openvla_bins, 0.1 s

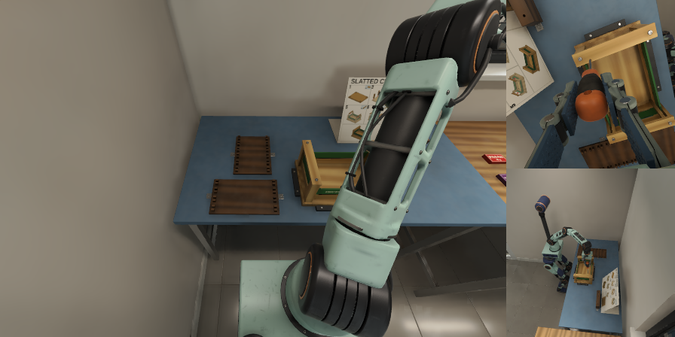R 496 -212 570, 0 60 80, -11 79 -60, 31. Base. Head 0 53. Camera 689, 0 -61 -79

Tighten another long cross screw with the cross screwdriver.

127 131 125 129 110 105 40 128 128 128 128 128
